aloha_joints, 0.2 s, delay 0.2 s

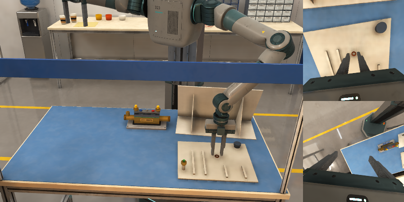R joints 112 80 -80 126 -67 113 -128, 385 -435 519, 0 0 -100, 0 100 0, 128. L joints 74 68 -120 104 -111 49 -106, 441 476 34, 0 0 -100, -49 87 0, 30. Torso joints 928. Base. Camera 1572 862 889, -74 -50 -45, -55 83 0
[1.287, 1.190, -2.096, 1.807, -1.938, 0.847, -1.843, 0.23, 1.950, 1.395, -1.392, 2.208, -1.168, 1.964, -2.242, 1.00, 0.928, 0.000, 0.000, 0.000]

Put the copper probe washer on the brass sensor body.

[1.258, 1.178, -2.097, 1.789, -1.959, 0.815, -1.829, 0.23, 1.950, 1.395, -1.392, 2.208, -1.168, 1.963, -2.242, 1.00, 0.928, 0.000, 0.000, 0.000]
